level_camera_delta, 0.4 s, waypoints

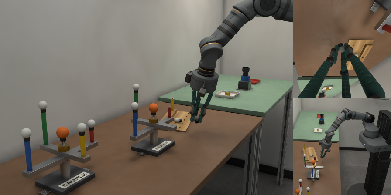R 200 386 1233, -11 96 25, -86 3 -51, 23. Base. Camera 1253, 0 24 97, 100 0 0

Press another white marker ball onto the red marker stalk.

R450420480566478514478 B500500500
